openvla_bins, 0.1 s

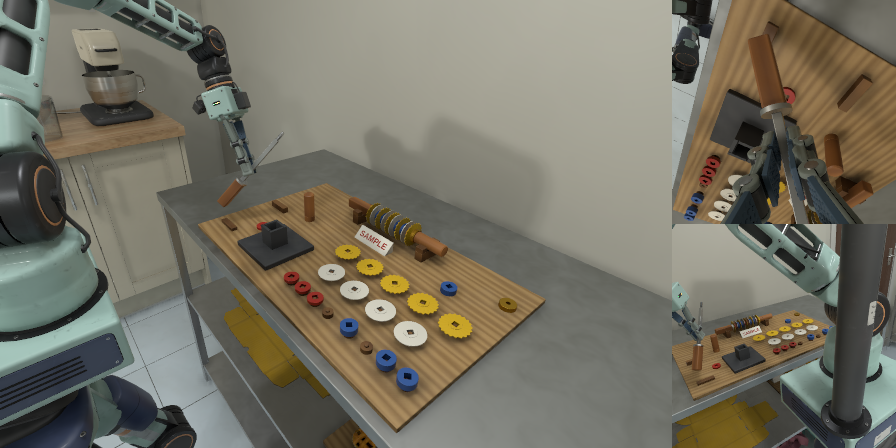R -211 -138 921, 28 93 25, 17 -30 94, 9. Base. Camera 510, 1 -86 -50

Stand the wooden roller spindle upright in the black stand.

128 125 124 127 142 122 0 128 128 128
